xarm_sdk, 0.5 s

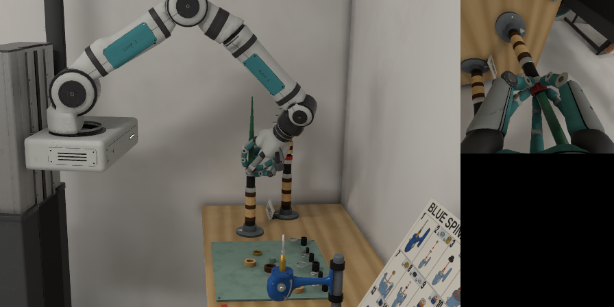R 503 222 199, -54 38 -75, -62 44 66, 27, tips 0 -20 145, 20 -6 146, 13 18 146, -13 17 146, -19 -7 146. Camera 629 -1504 681, -11 96 -25, 99 11 1
arm.set_servo_cartesian([503.2, 222.3, 198.7, 138.9, -0.3, -125.1])
arm.set_gripper_position(144)
arm.move_thumb(0.0, -20.1, 145.1)
arm.move_index(20.0, -6.4, 146.3)
arm.move_middle(13.2, 18.4, 146.4)
arm.move_ring(-13.2, 16.7, 146.1)
arm.move_little(-18.9, -6.7, 146.0)

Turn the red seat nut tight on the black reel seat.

arm.set_servo_cartesian([497.2, 219.3, 198.4, 138.7, -0.1, -169.6])
arm.set_gripper_position(53)
arm.move_thumb(0.0, -12.5, 141.6)
arm.move_index(5.8, -0.3, 138.7)
arm.move_middle(2.3, 5.9, 138.3)
arm.move_ring(-2.2, 3.4, 137.9)
arm.move_little(-6.2, -1.9, 139.3)
